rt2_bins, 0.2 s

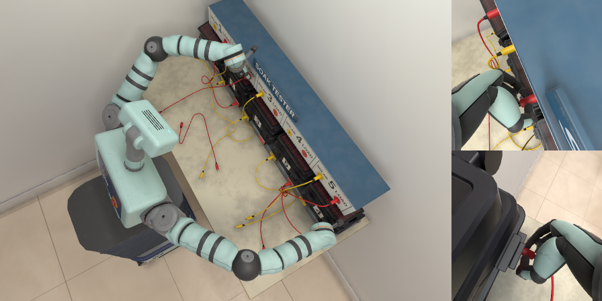R 627 -522 52, 34 51 -79, -11 -81 -57, 6, tips 11 26 89, 15 50 92, 5 38 52. L 668 141 239, 43 -48 -76, 10 -82 57, 4, tips 12 -28 89, 15 -52 92, 6 -37 53. Base. Camera 206 -456 1265, 20 32 -93, 87 -49 2

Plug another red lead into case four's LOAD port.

0 121 123 135 128 128 126 206 129 124 129 127 136 128 128 126 133 120 133 135 128 128 128 189 129 139 128 126 117 127 128 129 133 128 128 128
